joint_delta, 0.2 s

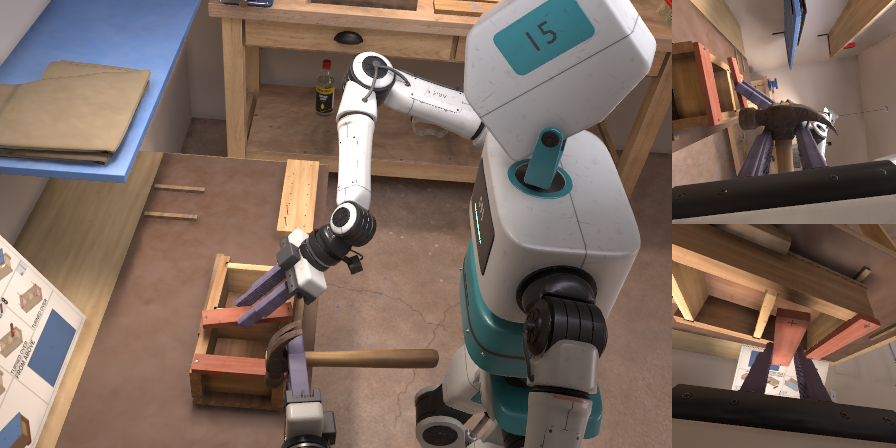R joints 107 7 -111 105 -127 65 -80, 530 70 986, 68 19 -71, -24 97 3, 34. L joints 8 56 1 99 144 -74 14, 430 228 1089, 18 -98 1, -1 0 100, 33. Torso joints 369. Base. Camera 384 935 1974, 0 -75 -66, -100 -5 6

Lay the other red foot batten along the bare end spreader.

R500502500501500499499466 L503500498500500500501469 B499500494
